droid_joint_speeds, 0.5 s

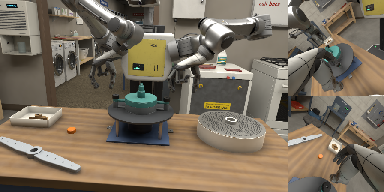R joints 121 42 -115 91 -69 98 -27, 558 -148 1013, -1 1 -100, -11 -99 -1, 42, tips 14 22 135, 26 80 136, 7 80 136, -11 43 71. L joints 96 73 -81 112 134 -59 -47, 554 174 1014, -1 0 -100, 12 99 0, 65, tips 12 -11 134, 26 -91 135, 7 -91 136, -11 -43 71. Torso joints 631. Base. Camera 1382 57 1245, -95 -5 -31, -6 100 4

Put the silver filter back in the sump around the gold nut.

[0.03, 0.66, 0.06, 0.62, -0.84, -0.54, -1.21, 0.59, 0.000, 0.000, 0.000, 0.000, 0.000, 0.000, 0.000, 0.000, 0.000, 0.000, 0.000, 0.000, 0.09, 0.59, -0.38, 0.50, -1.07, 0.52, 1.74, 0.37, 0.000, 0.000, 0.000, 0.000, 0.000, 0.000, 0.000, 0.000, 0.000, 0.000, 0.000, 0.000, 0.000, 0.000, 0.000, 0.000]
